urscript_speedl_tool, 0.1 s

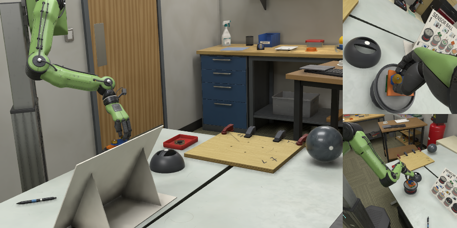R -230 562 1826, -1 100 3, 52 4 -85, 29, tips 14 24 124, 24 68 125, 7 69 125, -10 42 57. Base. Camera 1446, -1 25 97, 100 5 0

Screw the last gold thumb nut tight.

speedl(in_tool([0.006, -0.015, -0.001, -0.25, -0.27, -2.17]), a=5)
rq_move(175)
set_thumb([0.000, 0.000, 0.000])
set_index([-0.010, 0.003, 0.000])
set_middle([0.000, 0.001, 0.010])
set_ring([0.000, 0.004, 0.029])
set_base([0.000, 0.000, 0.00])
